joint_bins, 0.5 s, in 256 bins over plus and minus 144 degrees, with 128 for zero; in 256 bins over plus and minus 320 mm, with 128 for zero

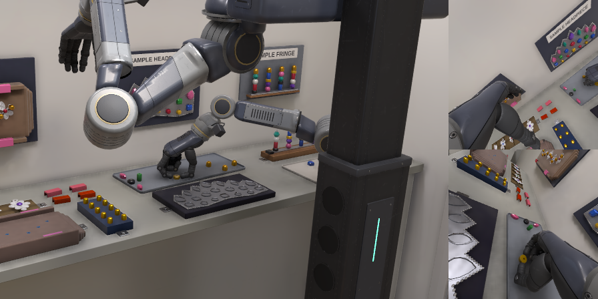R joints -4 25 -45 79 32 -59 -22, 423 128 821, 2 5 -100, 39 92 5, 9, tips 18 30 106, 18 64 108, 6 44 74, -10 41 66, -21 39 60. L joints 91 69 -43 116 79 -104 10, 355 402 1149, 0 0 -100, -100 0 0, 96, tips 15 12 123, 21 -106 124, 4 -106 125, -13 -107 122, -28 -104 102. Torso joints 625. Base. Camera -941 947 1434, 77 -55 -31, -57 -82 6

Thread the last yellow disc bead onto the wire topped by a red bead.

128 128 128 128 128 128 128 16 128 128 127 128 126 127 128 128 128 128 128 128 128 128 128 128 128 128 128 128 128 128 255 128 128 128 128 128 128 128 128 128 128 128 128 128 128 128 128 128 128 128
